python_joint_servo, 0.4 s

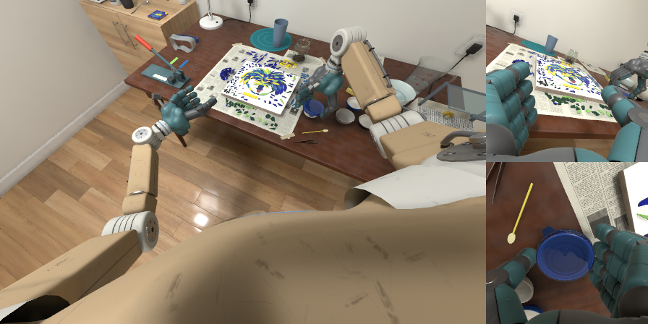R joints 26 45 78 44 -105 -20, 521 -506 60, 0 1 -100, 94 33 0, 88, tips 0 -61 180, 43 52 184, 14 52 184, -14 52 184, -43 52 184. L joints 23 2 68 95 -54 22, 650 -22 115, 50 -87 0, -79 -45 41, 111, tips 0 70 180, 43 -66 183, 14 -66 183, -14 -66 183, -43 -66 183. Torso joints 485. Camera 88 -23 612, 42 -14 -90, -31 -95 0
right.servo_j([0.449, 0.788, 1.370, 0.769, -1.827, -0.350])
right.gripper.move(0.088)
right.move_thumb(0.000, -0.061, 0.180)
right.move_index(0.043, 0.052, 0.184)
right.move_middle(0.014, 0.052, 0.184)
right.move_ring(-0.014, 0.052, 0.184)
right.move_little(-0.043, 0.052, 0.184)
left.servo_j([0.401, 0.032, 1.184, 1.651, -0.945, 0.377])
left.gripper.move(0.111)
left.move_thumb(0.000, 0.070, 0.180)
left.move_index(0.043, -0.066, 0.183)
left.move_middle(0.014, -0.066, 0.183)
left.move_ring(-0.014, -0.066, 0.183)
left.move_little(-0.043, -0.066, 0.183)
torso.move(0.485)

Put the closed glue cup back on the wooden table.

right.servo_j([0.441, 0.775, 1.357, 0.754, -1.808, -0.360])
right.gripper.move(0.073)
right.move_thumb(0.000, -0.048, 0.180)
right.move_index(0.043, 0.046, 0.183)
right.move_middle(0.014, 0.046, 0.183)
right.move_ring(-0.014, 0.046, 0.183)
right.move_little(-0.043, 0.046, 0.183)
left.move_thumb(0.000, 0.069, 0.180)
left.move_index(0.043, -0.067, 0.183)
left.move_middle(0.014, -0.067, 0.183)
left.move_ring(-0.014, -0.067, 0.183)
left.move_little(-0.043, -0.067, 0.183)
